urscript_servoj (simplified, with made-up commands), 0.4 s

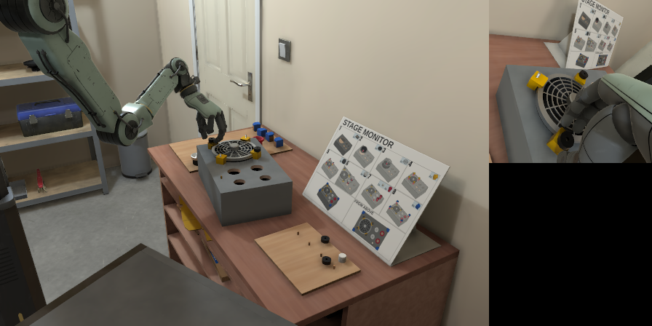R joints -33 24 88 -41 -112 83, 598 180 167, 1 0 -100, 41 -91 1, 35, tips 15 29 147, 32 81 149, 8 85 150, -13 51 72. Torso joints 794. Base. Camera -68 -1046 747, 49 75 -45, 83 -56 -2
servoj([-0.5686, 0.4182, 1.5372, -0.7072, -1.9539, 1.4470])
rq_move(179)
set_thumb([0.015, 0.029, 0.147])
set_index([0.032, 0.081, 0.149])
set_middle([0.008, 0.085, 0.150])
set_ring([-0.013, 0.051, 0.072])
set_torso([0.794])
set_base([0.000, 0.000, 0.0000])

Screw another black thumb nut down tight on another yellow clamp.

servoj([-0.4858, 0.3709, 1.7134, -0.7126, -1.9454, 1.2293])
rq_move(176)
set_thumb([0.019, 0.030, 0.149])
set_index([0.031, 0.085, 0.150])
set_middle([0.008, 0.083, 0.150])
set_ring([-0.013, 0.049, 0.079])
set_base([0.000, 0.000, 0.0003])
